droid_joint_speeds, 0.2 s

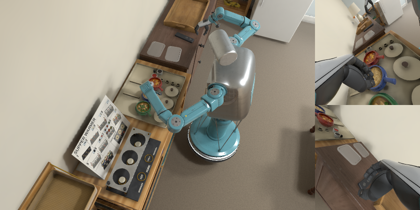R joints 117 119 -80 135 96 -71 7, 355 -438 178, 0 0 -100, 99 16 0, 37, tips 15 21 124, 24 73 125, 7 73 125. L joints 91 59 -65 99 106 -73 -36, 537 235 132, 0 0 -100, -28 96 0, 9, tips 16 -33 124, 24 -55 125, 6 -58 125. Torso joints 165. Base. Camera 165 1256 1579, 17 -54 -82, -94 -33 3

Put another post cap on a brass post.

[0.00, -0.01, 0.02, -0.01, 0.01, -0.01, 0.00, 0.61, 0.000, 0.000, 0.000, 0.000, 0.000, 0.000, 0.000, 0.000, 0.000, -0.07, 0.51, 0.12, -0.30, 0.21, -0.10, -0.35, 1.00, 0.000, 0.000, 0.000, 0.000, 0.000, 0.000, 0.000, 0.000, 0.000, -0.005, 0.000, 0.000, 0.00]
